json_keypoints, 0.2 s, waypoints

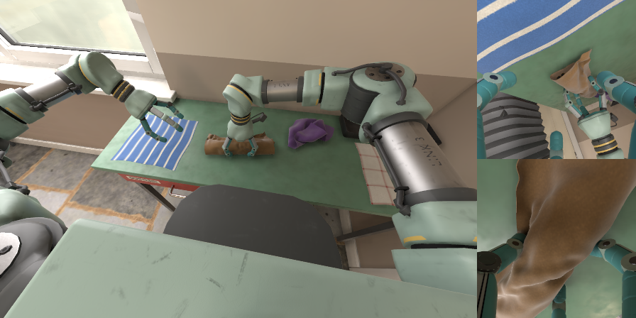R 468 73 759, 2 0 -100, -99 -17 -2, 74, tips 0 -47 153, 35 25 147, -36 25 147. L 450 305 848, 1 -64 -76, 100 1 0, 103, tips 0 60 147, 51 -30 147, -51 -30 147. Base. Head 10 56. Camera 95 15 1247, 55 9 -83, 17 -99 0
{"right": {"points": [466.2, 72.7, 879.4, 514.2, 80.9, 760.1, 421.9, 65.0, 758.7], "thumb": [0.0, -47.2, 153.1], "index": [35.5, 25.4, 147.0], "middle": [-35.8, 25.1, 146.8]}, "left": {"points": [449.0, 382.3, 939.9, 510.9, 305.7, 847.9, 388.3, 304.2, 848.3], "thumb": [0.0, 59.6, 146.7], "index": [51.1, -29.7, 146.8], "middle": [-51.2, -29.7, 147.1]}, "base": [0.0, 0.0, 0.000], "head": [0.173, 0.976]}

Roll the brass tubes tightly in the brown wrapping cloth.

{"right": {"points": [466.2, 72.6, 876.1, 504.9, 78.9, 756.0, 427.3, 65.6, 756.1], "thumb": [0.0, -35.0, 152.3], "index": [35.3, 20.7, 147.0], "middle": [-35.8, 20.8, 146.7]}, "left": {"points": [449.2, 382.5, 939.8, 511.4, 306.0, 847.8, 388.3, 304.4, 848.2], "thumb": [0.0, 59.8, 146.6], "index": [51.4, -29.8, 146.8], "middle": [-51.5, -29.9, 147.0]}}
